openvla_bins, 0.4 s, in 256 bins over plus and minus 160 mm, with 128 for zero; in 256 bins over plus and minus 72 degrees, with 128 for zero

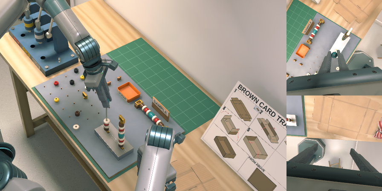R 31 292 1376, -6 68 74, 54 64 -54, 128. L -138 23 1683, 20 70 69, -21 72 -67, 22. Base. Camera 1480, 5 -67 -74

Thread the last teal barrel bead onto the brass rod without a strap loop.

128 128 128 128 128 128 255 126 155 157 128 128 128 0 128 128 128
